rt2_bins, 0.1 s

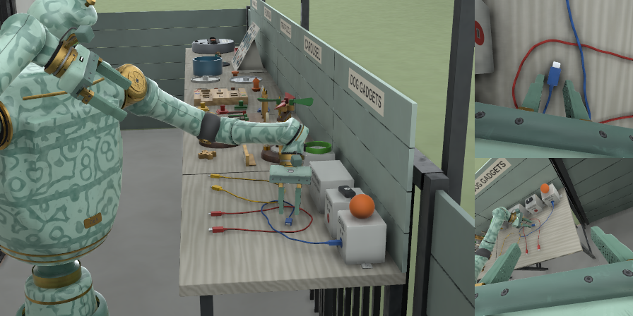R 384 -116 441, 51 60 -61, 55 -78 -31, 110. L 484 404 34, 13 -34 -93, -92 -39 1, 31. Camera 1237 -1051 712, -51 81 -31, 85 53 -2

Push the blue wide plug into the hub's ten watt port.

0 128 128 128 128 128 128 0 129 128 127 128 128 127 184
